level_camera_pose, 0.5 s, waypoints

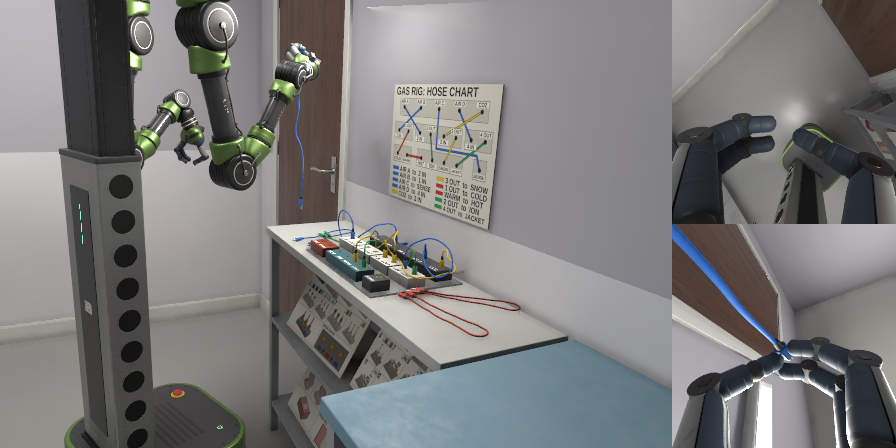R -120 -137 1823, -20 -50 84, -85 -34 -40, 0, tips 0 -9 130, 12 12 132, -12 1 127. L -542 275 1977, -17 94 31, 94 24 -24, 16, tips 0 17 130, 12 -16 131, -12 -16 130. Base. Camera 1334, 1 24 97, 100 -3 0
R470466706480450584415466460000t500500500i500500500m500500500 L364569744483594531594524476016t500500500i500500500m500500500 B500500500

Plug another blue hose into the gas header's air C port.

Rt500506498i500484487m500500499 L364569745484594530594523476016i500501500m500501500 B495485503
